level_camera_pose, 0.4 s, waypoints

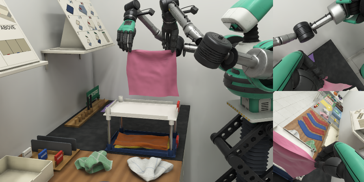R -31 128 1305, -1 100 1, -23 1 -97, 0, tips 17 56 122, 21 68 125, 4 61 125, -13 60 122, -27 62 110. L 169 128 1260, 1 100 0, -19 0 -98, 0, tips 13 -35 123, 22 -46 124, 4 -46 125, -13 -47 122, -28 -49 110. Base. Camera 556, 0 25 97, 100 0 0
R492532576499600501477501403000t500500500i500500500m500500500r500500500l500500500 L542532565501600500481500402000t500500500i500500500m500500500r500500500l500500500 B500500500

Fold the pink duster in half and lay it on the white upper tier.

R490532567499600501477500403000t500509496i499491498m501494498 L540532556501600500480500402000t503487495i498509496m501505497
